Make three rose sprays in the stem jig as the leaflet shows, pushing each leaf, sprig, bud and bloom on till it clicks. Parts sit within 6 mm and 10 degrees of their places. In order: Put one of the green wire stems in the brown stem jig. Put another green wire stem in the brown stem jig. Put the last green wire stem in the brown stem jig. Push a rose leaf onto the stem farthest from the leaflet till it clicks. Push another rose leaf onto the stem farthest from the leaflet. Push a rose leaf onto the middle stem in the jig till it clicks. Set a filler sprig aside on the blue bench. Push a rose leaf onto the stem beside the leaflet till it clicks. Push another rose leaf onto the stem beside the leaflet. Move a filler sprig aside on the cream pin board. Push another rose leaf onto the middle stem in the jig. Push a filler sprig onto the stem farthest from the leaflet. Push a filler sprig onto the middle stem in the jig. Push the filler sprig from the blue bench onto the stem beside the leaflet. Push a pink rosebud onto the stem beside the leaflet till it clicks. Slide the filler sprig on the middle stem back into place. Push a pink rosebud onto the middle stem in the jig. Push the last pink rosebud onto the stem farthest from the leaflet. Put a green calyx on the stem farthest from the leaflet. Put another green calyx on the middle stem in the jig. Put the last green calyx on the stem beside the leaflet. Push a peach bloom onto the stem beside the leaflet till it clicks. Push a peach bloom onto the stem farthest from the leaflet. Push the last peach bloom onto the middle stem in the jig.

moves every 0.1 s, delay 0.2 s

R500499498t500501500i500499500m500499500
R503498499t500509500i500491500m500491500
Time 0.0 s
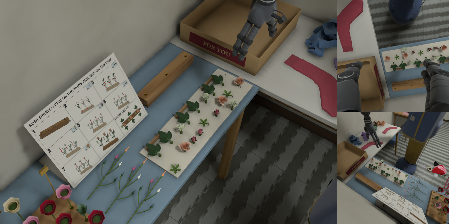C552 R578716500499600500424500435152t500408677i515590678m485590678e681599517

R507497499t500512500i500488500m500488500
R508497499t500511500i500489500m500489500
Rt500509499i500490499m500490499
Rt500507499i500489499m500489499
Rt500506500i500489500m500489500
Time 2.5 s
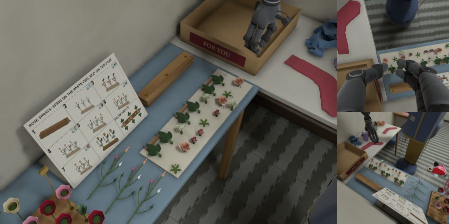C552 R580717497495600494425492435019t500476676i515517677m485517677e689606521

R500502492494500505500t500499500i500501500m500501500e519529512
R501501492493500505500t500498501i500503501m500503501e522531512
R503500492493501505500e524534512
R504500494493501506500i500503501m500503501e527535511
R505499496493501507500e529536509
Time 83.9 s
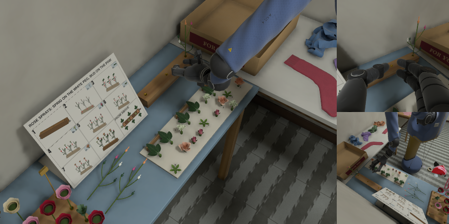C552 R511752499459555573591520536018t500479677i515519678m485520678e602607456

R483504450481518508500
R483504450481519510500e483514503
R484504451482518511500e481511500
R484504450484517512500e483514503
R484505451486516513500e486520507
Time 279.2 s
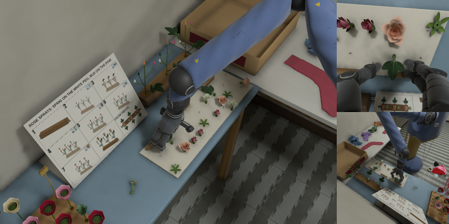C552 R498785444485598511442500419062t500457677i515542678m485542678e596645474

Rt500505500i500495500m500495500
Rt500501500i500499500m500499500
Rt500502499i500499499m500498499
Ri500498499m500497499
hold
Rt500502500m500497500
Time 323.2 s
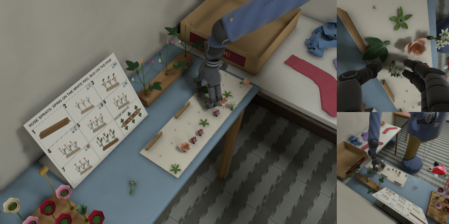C552 R537786492492599485551491415047t500464677i515534678m485534678e619621470

Rt500506500i500495500m500495500
Rt500506500i500495500m500495500
Rt500506500i500495500m500495500
Rt500506500i500495500m500495500
Rt500506499i500495500m500495500
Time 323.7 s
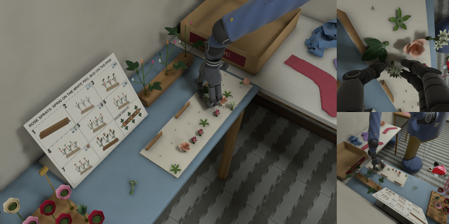C552 R537786492492598485551491415033t500472677i515527678m485527678e619621470

Rt500506499i500495500m500495500
Rt500501500i500495500m500495500
Ri500495500m500495500
Ri500495500m500495500
R501499499i500495500m500495500
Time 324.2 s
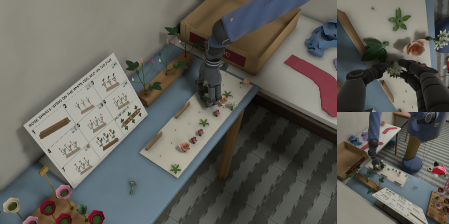C552 R537786492492598484551490415021t500476677i515520678m485520678e619621470

Ri500495500m500495500
Ri500495500m500495500
Ri500495500m500495500
Ri500495500m500495500
Ri500495500m500495500
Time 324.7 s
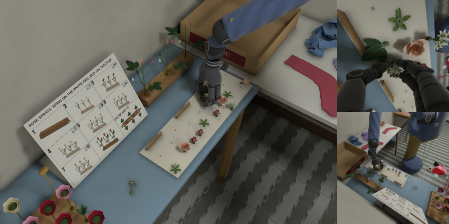C552 R537786492492598484551490415015t500476677i515513678m485513678e619621470

Rt500502500i500499500m500499500
Rt500504499i500499499m500499499
hold
Rt500505498i500498499m500499499
Rt500504499m500499500
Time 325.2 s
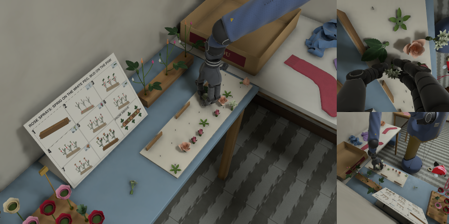C552 R537786492492598484551490415009t500477677i515509678m485509678e619621470

hold
hold
hold
R500498499
R500497499
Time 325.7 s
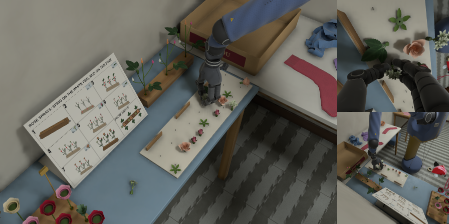C552 R537786492492598484551490415005t500481676i515507677m485508678e619621470

R501493499
R501490499
R501490499
R501492500m500499500
hold
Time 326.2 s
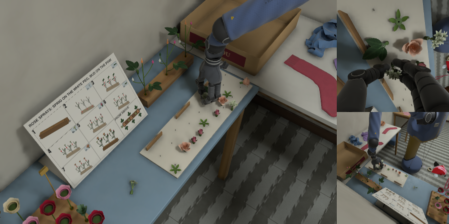C552 R537783491493598484551490415004t500481676i515507677m485508678e620620469

R500497500
Rt500501500
Ri500499500
hold
Rm500498499
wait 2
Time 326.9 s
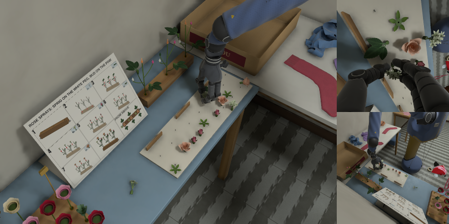C552 R537782492493598484551490415004t500482676i515507677m485508678e620619469

R499498497500505500500
R498498494500511500500t500501500
R495498491500520500500
R494499488500526500500
R492499486500529499500
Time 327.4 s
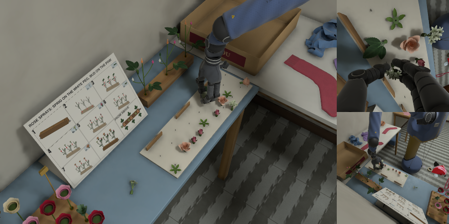C552 R536782490491598485542490410003t500482676i515506677m485508677e623620470

R492498486500529499500
R492498486500529500500
R491499486500529500500
R491499486500529500500
R492499487500529500500
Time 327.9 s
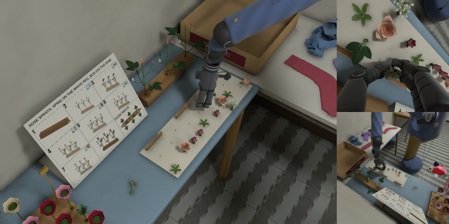C552 R532782484485598491490490401003t500482676i515506677m485508677e629625473

R494499489500523500500
R496498492500515500500
R498498495500507500500
hold
hold
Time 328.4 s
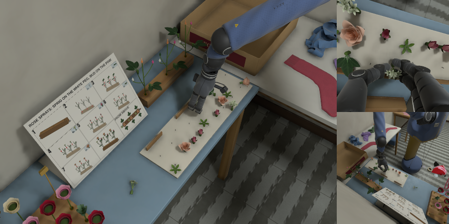C552 R528782478483599497452489413003t500482676i515506677m485508677e630628475

R501498500500500500500m500499500
hold
hold
Ri500499500
hold
R501499499
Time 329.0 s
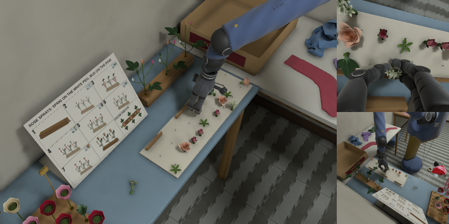C552 R528782479483599497452489413003t500482676i515506677m485508678e630628475

R502500499t500501500m500498500
R504501500
R504502500
R503503500t500501500m500497499
R502504499
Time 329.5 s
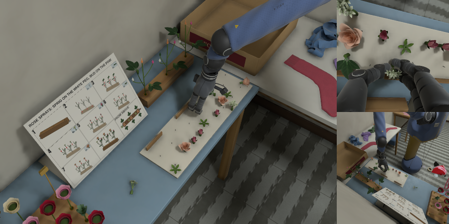C552 R529783479483599497452489413002t500482676i515506677m485508678e630628475

R501505499i500499500
R501504499t500502499
R501502499
Rt500501500
hold
